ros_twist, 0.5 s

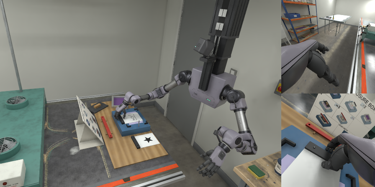R 492 -523 85, -5 10 -99, 96 -28 -7, 42, tips 15 19 125, 23 75 126, 5 76 125, -11 40 63, -27 37 57. L 559 351 308, 30 -54 -79, -87 -50 1, 96, tips 15 12 123, 26 -105 124, 5 -106 125, -16 -106 122, -40 -102 103. Base. Camera 1353 708 1095, -59 -67 -44, -77 63 7

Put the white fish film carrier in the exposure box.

right_twist: {linear: {x: 0.000, y: 0.002, z: 0.025}, angular: {x: 0.00, y: 0.00, z: 0.00}}
right_gripper: {position: 0.047}
right_thumb: {thumb_x: 0.000, thumb_y: 0.002, thumb_z: 0.000}
right_index: {index_x: 0.000, index_y: 0.000, index_z: 0.000}
right_middle: {middle_x: 0.000, middle_y: 0.003, middle_z: 0.001}
right_ring: {ring_x: 0.000, ring_y: 0.000, ring_z: 0.002}
right_little: {little_x: 0.000, little_y: 0.000, little_z: 0.002}
left_twist: {linear: {x: 0.000, y: 0.000, z: 0.000}, angular: {x: 0.00, y: 0.00, z: 0.00}}
left_gripper: {position: 0.096}
left_thumb: {thumb_x: 0.000, thumb_y: 0.000, thumb_z: 0.000}
left_index: {index_x: 0.000, index_y: 0.000, index_z: 0.000}
left_middle: {middle_x: 0.000, middle_y: 0.000, middle_z: 0.000}
left_ring: {ring_x: 0.000, ring_y: 0.000, ring_z: 0.000}
left_little: {little_x: 0.000, little_y: 0.000, little_z: 0.000}
cmd_vel: {linear: {x: 0.000, y: 0.000}, angular: {z: 0.000}}
